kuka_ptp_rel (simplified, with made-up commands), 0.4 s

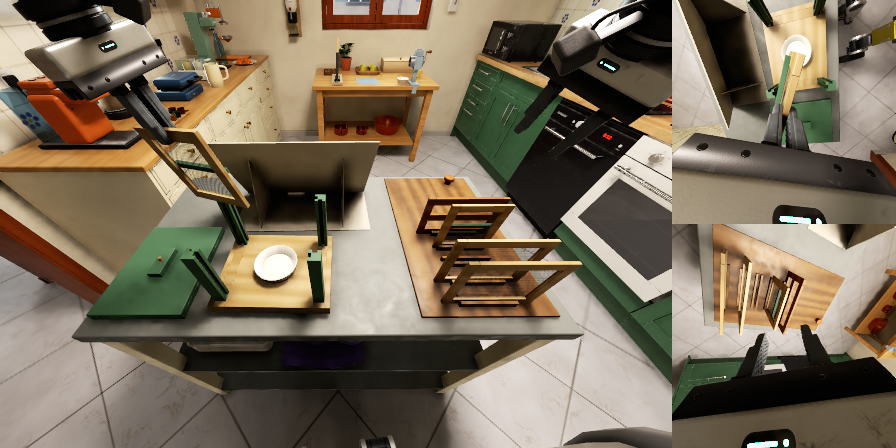R joints 130 71 -100 116 -85 99 108, 407 -331 366, 36 -11 -93, 85 45 28, 46. L joints 111 47 -86 87 -72 98 -75, 481 218 360, 9 -18 -98, -87 47 -17, 7. Torso joints 472. Base. Head -5 46. Camera 120 -7 507, 70 -7 -71, -9 -100 0

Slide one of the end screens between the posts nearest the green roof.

L: PTP_REL {A1 -3.92, A2 3.76, A3 4.01, A4 -1.77, A5 1.97, A6 1.50, A7 -29.68}
L: GRIP(0.5)
